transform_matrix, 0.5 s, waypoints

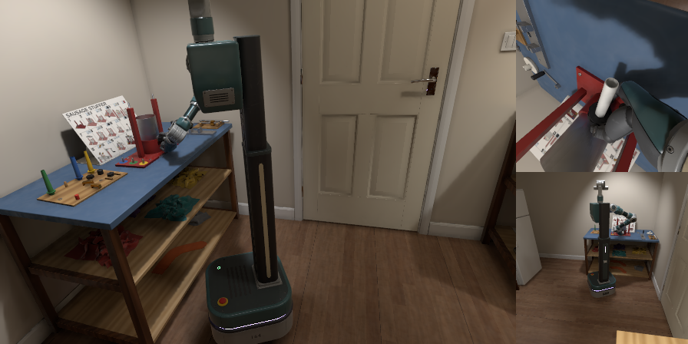R 319 -495 840, 61 -78 12, -13 -25 -96, 43, tips 15 18 124, 24 76 125, 6 77 125, -10 41 64, -21 39 58. Base. Camera 89 1136 1349, -15 -89 -43, -98 19 -7
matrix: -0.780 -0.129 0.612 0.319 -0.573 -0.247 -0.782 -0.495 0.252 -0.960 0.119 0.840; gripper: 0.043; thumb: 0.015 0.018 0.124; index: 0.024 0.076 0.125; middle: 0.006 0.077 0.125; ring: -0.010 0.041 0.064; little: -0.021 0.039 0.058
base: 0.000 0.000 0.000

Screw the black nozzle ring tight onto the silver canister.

matrix: -0.791 0.085 0.606 0.319 -0.592 0.147 -0.793 -0.496 -0.157 -0.985 -0.066 0.841; gripper: 0.028; thumb: 0.016 0.039 0.120; index: 0.023 0.065 0.123; middle: 0.006 0.066 0.122; ring: -0.010 0.041 0.059; little: -0.021 0.039 0.054
